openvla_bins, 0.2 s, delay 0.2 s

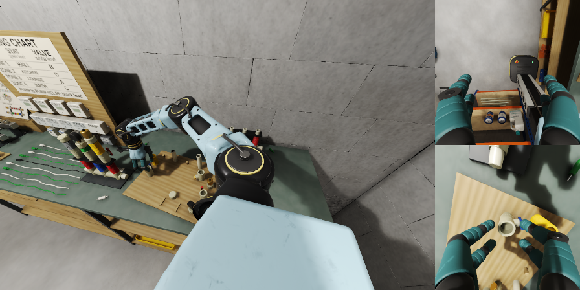R -361 100 733, 0 74 68, -5 -68 74, 40, tips 19 -28 131, 19 28 131, -19 28 131, -19 -28 131. L -300 378 -17, 0 73 68, 27 -65 71, 112, tips 19 66 131, 19 -66 131, -19 -66 131, -19 66 131. Base. Head -74 43. Camera 662, 0 -73 -68

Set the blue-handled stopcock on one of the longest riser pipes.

129 135 134 128 125 125 70 128 133 128 128 124 127 128 123 128 128 132 128 128 128 128 128 128 128 255 128 128 128 128 128 128 128 128 128 128 128 128 128 128 128 128 128
